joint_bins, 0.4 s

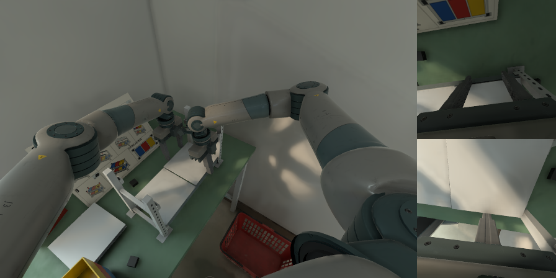R joints 78 41 -98 106 -97 87 -146, 525 -236 72, -17 -10 -98, 52 -85 0, 0. L joints 82 -12 -107 40 -80 75 -96, 691 -133 72, -5 -3 -100, 53 -85 0, 81. Torso joints 752. Base. Head -26 45. Camera 131 -38 700, 64 -31 -71, -44 -90 0

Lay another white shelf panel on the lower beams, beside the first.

129 132 128 134 128 129 130 0 129 127 129 122 129 130 122 160 128 128 128 128 128 128
